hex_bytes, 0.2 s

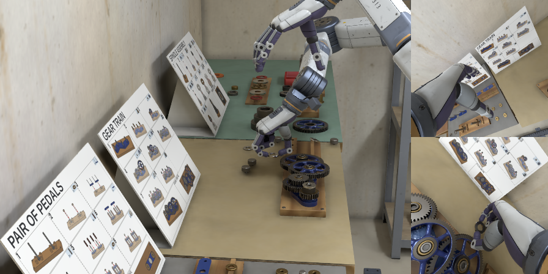R 163 659 1703, -1 100 0, -99 -1 -16, 18, tips 17 21 107, 18 64 108, 6 44 66, -10 41 60, -21 40 54. L 160 310 1304, 0 100 0, 99 0 -14, 96, tips 15 12 123, 21 -106 124, 4 -106 125, -13 -107 122, -28 -104 102. Base. Camera 727, -1 33 94, 100 2 0

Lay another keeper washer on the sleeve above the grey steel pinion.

A43777779800800800DAB800800800800800800800800800800800800800800800800800800800800800000800800800800800800800800800800800800800800800800800800
